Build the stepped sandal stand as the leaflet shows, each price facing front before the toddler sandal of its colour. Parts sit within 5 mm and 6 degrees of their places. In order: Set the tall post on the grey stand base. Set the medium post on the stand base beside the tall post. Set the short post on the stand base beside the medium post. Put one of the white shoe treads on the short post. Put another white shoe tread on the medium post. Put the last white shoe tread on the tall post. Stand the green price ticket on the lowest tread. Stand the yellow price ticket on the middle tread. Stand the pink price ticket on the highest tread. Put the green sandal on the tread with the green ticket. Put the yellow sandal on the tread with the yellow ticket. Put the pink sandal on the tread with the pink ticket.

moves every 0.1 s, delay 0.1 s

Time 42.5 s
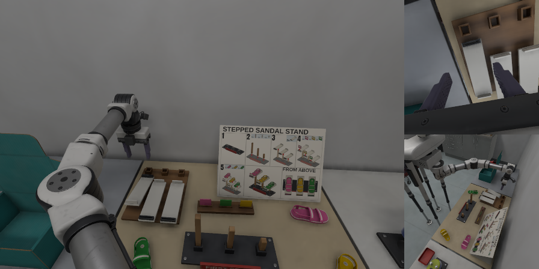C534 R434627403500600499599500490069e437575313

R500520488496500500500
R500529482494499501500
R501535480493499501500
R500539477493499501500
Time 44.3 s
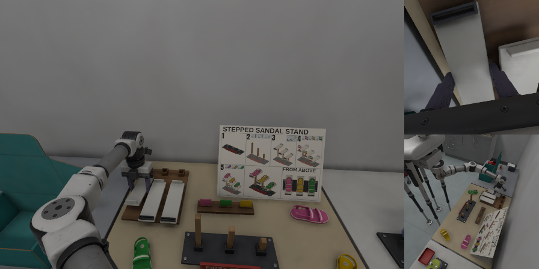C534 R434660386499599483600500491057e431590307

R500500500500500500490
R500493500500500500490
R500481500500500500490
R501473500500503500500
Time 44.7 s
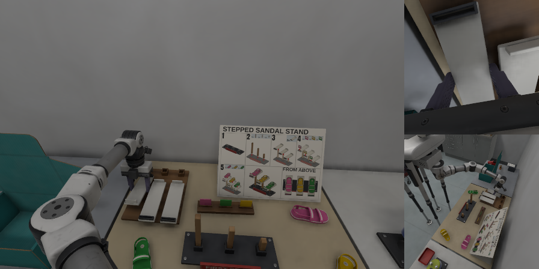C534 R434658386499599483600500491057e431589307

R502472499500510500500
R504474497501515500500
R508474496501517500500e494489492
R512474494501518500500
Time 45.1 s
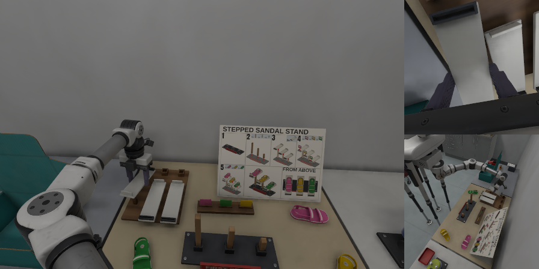C534 R435646386496599484597500475057e430583305

R515476492501519500500
R519480490501519499500
R522484488500519499500
R523488488500518499500
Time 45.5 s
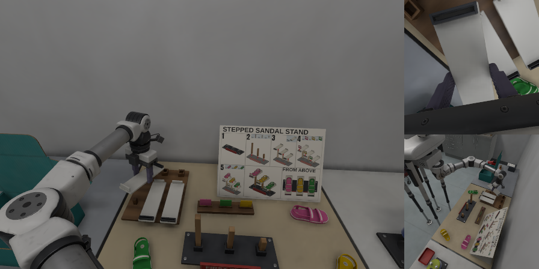C534 R443637382493599488586500449057e427578302

R525491488501518499500
R525493487501519499500
R526495486500519499500
R526496486500518499500
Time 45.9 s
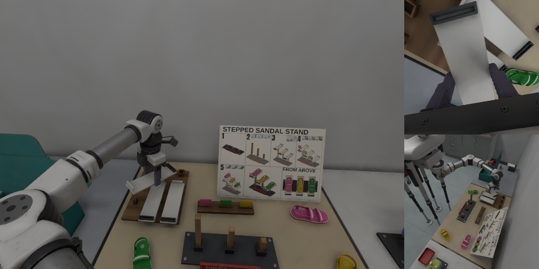C534 R453633377490599491568500427057e425575298

R526497487500518499500
R526497487500518499500
R527497486500519499500
R527497486501519498500
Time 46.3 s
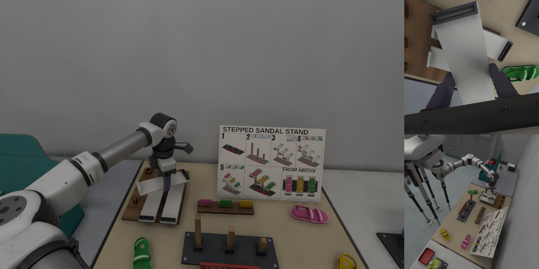C534 R465632371489599494545500411057e424574297

R526498487500518498500
R526498487500518499500
R527497487500519499500
R527497486500519499500
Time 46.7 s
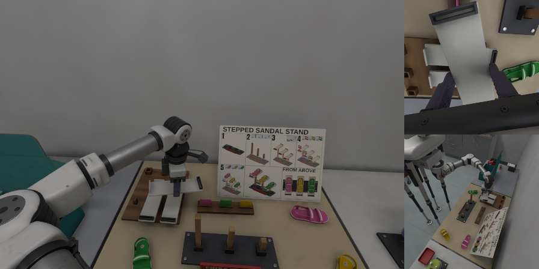C534 R477631365490599498519500402057e424574297

R526497486500518499500
R526497486500518499500
R527497487499519498500
R527498487499519498500e505506508
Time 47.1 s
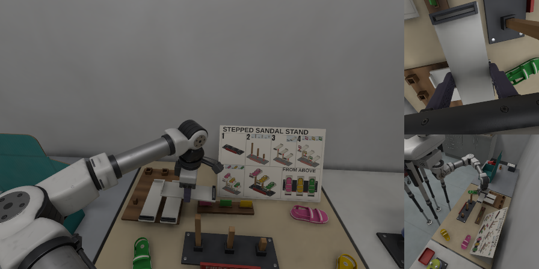C534 R488629359491600500490500400057e425573299

R527498486500518499500
R526497486500518499500
R526497487499519499500
R526497487499519499500
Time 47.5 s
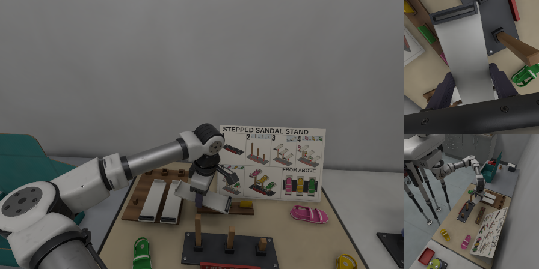C534 R500628353493600502463499407057e428575302

R527497486499518499500
R527497486500518499500
R527498486500519499500
R526498486499519499500
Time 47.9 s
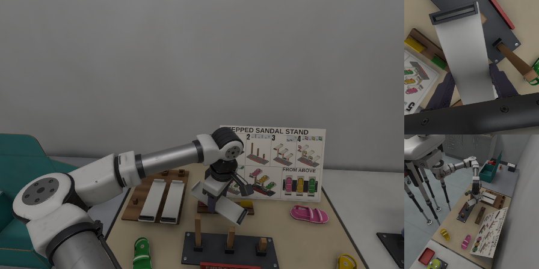C534 R512627348495600503439499421057e432574308

R526497486499518499500
R526497487499518499500
R527498486499518499500
R527499486499519499500
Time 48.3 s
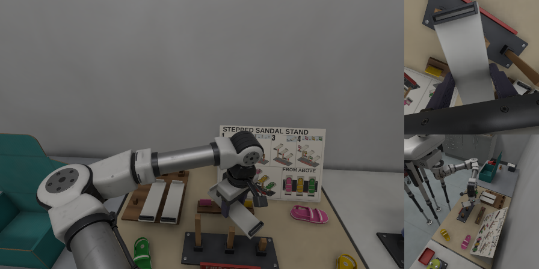C534 R523626342497600503419499441057e438574313

R526500486499519499500
R526502486499518500500
R526505486499518500500
R525509487499519499500
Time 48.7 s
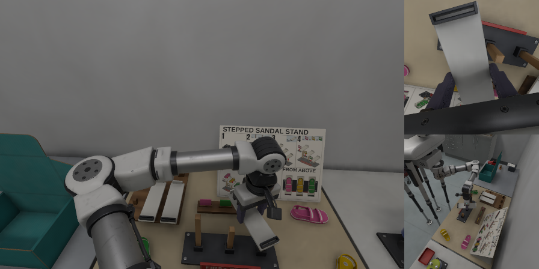C534 R535627335498600502406499466057e446575320

R523513488499519499500
R519518490499518500500
R514522493499517500500
R508522495499514500500
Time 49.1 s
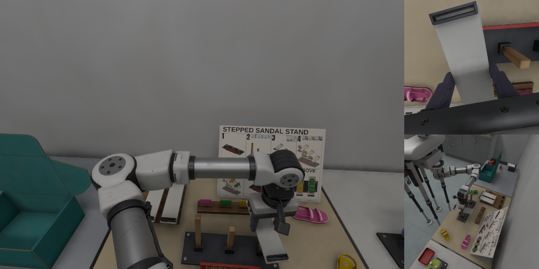C534 R544634331498600501400499494057e454578326

R504520498499510499500e503514502
R501514499500506499500
R500506500500502500500
hold
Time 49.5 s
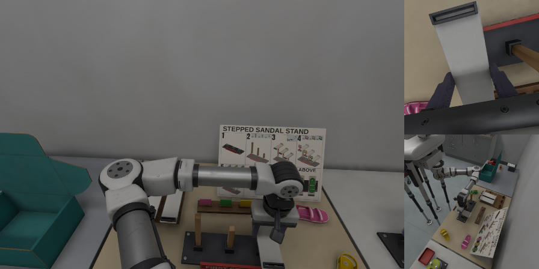C534 R546641330499600500400499507057e456582327

hold
R500500500
R500501500
R501502500498500500500
R501503500
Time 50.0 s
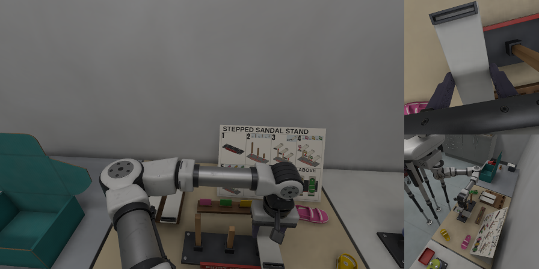C534 R546641330499600500400499507057e456583327

R500505500
R500505500
R500505500
R500505500
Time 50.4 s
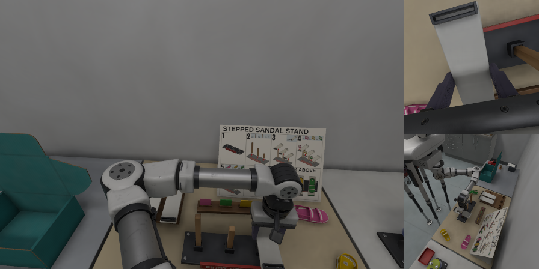C534 R546643330499600498400499507057e456584327

R500506500
R500506500
R500505500
R500505500
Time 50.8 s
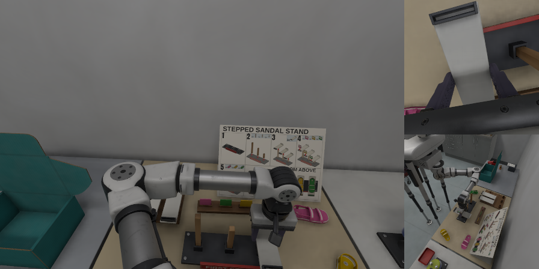C534 R546646330499600498400499507057e456585327

R500505500
hold
hold
R500500500500500500512
hold
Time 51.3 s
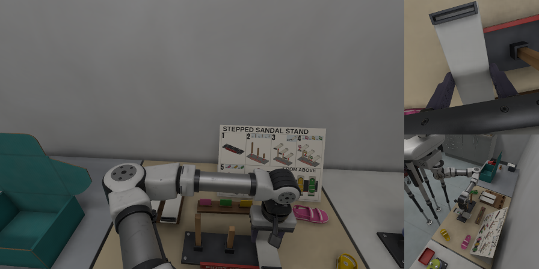C534 R546647330499600498400499507057e456586327

hold
hold
hold
R500494500500499500500
